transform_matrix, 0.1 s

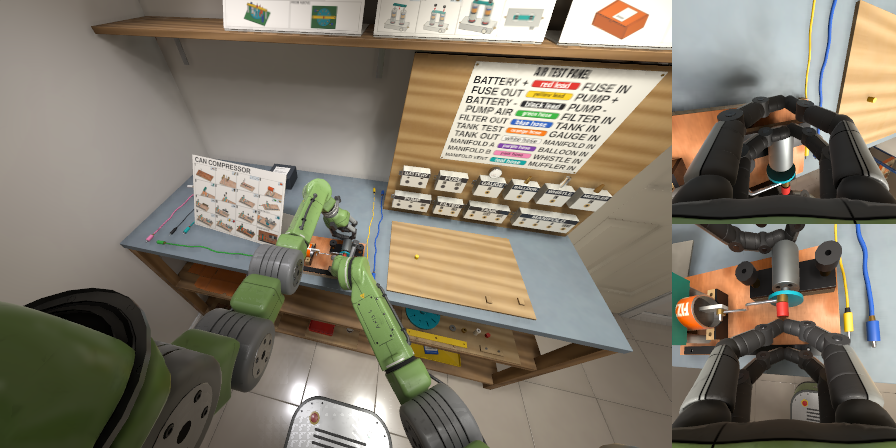R 542 95 68, 55 22 -81, 3 -97 -25, 0, tips 19 -5 143, 18 5 143, -18 5 143, -18 -5 143. L 689 101 70, 17 -41 -90, 0 -91 41, 0, tips 18 6 143, 18 -5 143, -18 0 138, -18 11 144. Base. Camera 111 17 772, 65 15 -74, 23 -97 0
right matrix: 0.836 0.032 0.547 0.542 -0.110 -0.968 0.224 0.095 0.537 -0.247 -0.807 0.068; gripper: 0.000; thumb: 0.019 -0.005 0.143; index: 0.018 0.005 0.143; middle: -0.018 0.005 0.143; ring: -0.018 -0.005 0.143
left matrix: 0.986 0.001 0.169 0.689 0.071 -0.910 -0.408 0.101 0.154 0.414 -0.897 0.070; gripper: 0.000; thumb: 0.018 0.006 0.143; index: 0.018 -0.005 0.143; middle: -0.018 0.000 0.138; ring: -0.018 0.011 0.144
base: 0.000 0.000 0.000

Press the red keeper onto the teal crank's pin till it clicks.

right matrix: 0.837 0.032 0.547 0.542 -0.109 -0.969 0.223 0.096 0.537 -0.246 -0.807 0.067; thumb: 0.019 -0.008 0.144; index: 0.018 0.006 0.145; middle: -0.018 0.006 0.144; ring: -0.018 -0.006 0.144
left matrix: 0.986 -0.005 0.166 0.687 0.063 -0.913 -0.404 0.104 0.154 0.409 -0.900 0.067; thumb: 0.018 0.010 0.144; index: 0.018 -0.008 0.145; middle: -0.018 -0.012 0.144; ring: -0.018 0.011 0.145
